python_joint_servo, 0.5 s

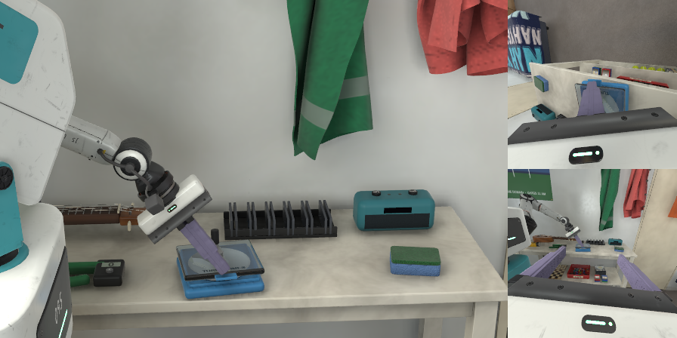R joints 38 25 -2 104 -68 86 -35, 441 -84 249, -1 100 -7, 100 0 -9, 128. L joints 44 131 -63 130 -76 29 -76, 348 496 67, 58 0 -82, -80 -18 -57, 0. Torso joints 276. Camera 327 -869 779, 6 93 -36, 100 -6 0
right.servo_j([0.656, 0.442, -0.030, 1.820, -1.184, 1.499, -0.607])
right.gripper.move(0.128)
left.servo_j([0.772, 2.281, -1.104, 2.261, -1.328, 0.512, -1.330])
left.gripper.move(0.000)
torso.move(0.276)

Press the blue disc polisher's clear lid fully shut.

left.servo_j([0.754, 2.270, -1.122, 2.263, -1.361, 0.482, -1.310])
